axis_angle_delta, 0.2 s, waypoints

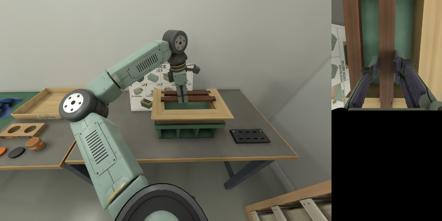R 688 -128 1011, 0 -21 -98, -100 7 -1, 29. Base. Camera 238 -7 1353, 72 -6 -69, -8 -100 0

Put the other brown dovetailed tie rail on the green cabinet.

position: 0.0 0.0 -0.4; rotation: -0.97 0.10 -0.23 0.1; gripper: 0.0
base: 0.0 0.0 0.0
